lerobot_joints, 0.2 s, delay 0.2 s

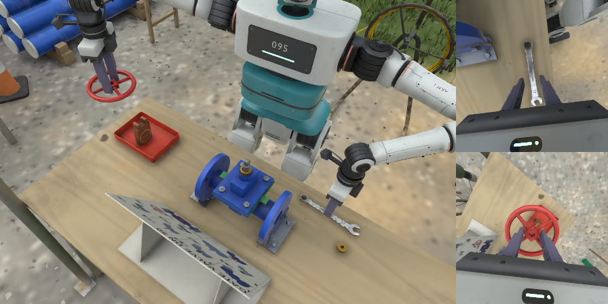R joints 126 70 -106 97 -76 106 94, 419 -412 312, 0 0 -100, -92 -39 0, 45. L joints 89 77 -113 131 -107 72 139, 306 313 49, 0 0 -100, -99 14 0, 42. Torso joints 352. Base. Camera 931 265 962, -55 -29 -78, -50 87 3
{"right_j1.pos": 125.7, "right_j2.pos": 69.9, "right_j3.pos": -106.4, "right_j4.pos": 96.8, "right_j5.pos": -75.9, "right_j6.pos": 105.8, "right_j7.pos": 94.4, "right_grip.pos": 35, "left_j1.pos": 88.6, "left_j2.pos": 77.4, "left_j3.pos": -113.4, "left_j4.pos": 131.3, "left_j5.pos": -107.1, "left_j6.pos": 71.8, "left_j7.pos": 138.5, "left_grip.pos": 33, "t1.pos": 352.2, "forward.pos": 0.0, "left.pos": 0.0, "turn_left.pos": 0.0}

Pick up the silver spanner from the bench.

{"right_j1.pos": 125.8, "right_j2.pos": 69.9, "right_j3.pos": -106.3, "right_j4.pos": 96.8, "right_j5.pos": -75.8, "right_j6.pos": 106.0, "right_j7.pos": 94.5, "right_grip.pos": 27, "left_j1.pos": 84.0, "left_j2.pos": 75.2, "left_j3.pos": -115.1, "left_j4.pos": 129.2, "left_j5.pos": -111.8, "left_j6.pos": 67.6, "left_j7.pos": 140.3, "left_grip.pos": 33, "t1.pos": 352.3, "forward.pos": -0.1, "left.pos": 0.0, "turn_left.pos": 0.0}
